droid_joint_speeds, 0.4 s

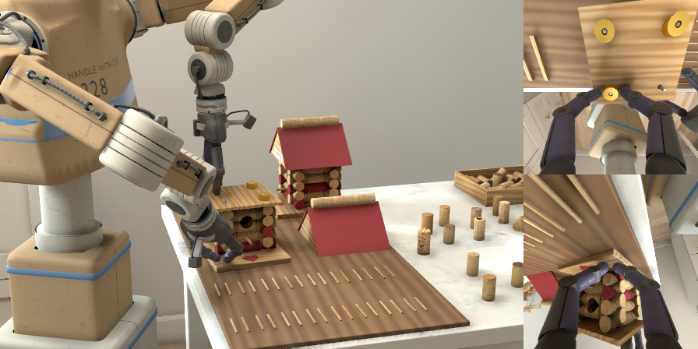R joints 71 19 -114 105 -20 -19 -19, 292 36 36, 6 66 -75, -100 8 0, 5, tips 0 -11 146, 0 10 146. L joints 106 14 -110 134 -68 -1 -34, 248 151 141, 0 0 -100, 48 -88 0, 28, tips 0 22 146, 0 -22 146. Torso joints 494. Base. Camera 706 -1444 658, -21 93 -29, 98 22 -1

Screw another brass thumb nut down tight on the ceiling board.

[0.00, 0.00, 0.00, -0.01, 0.00, 0.00, 0.00, 0.93, 0.000, 0.000, 0.000, 0.000, 0.000, 0.000, -0.02, 0.01, 0.02, 0.00, -0.02, -0.01, 2.08, 0.77, 0.000, 0.000, 0.000, 0.000, -0.003, 0.000, 0.001, 0.000, 0.000, 0.000]
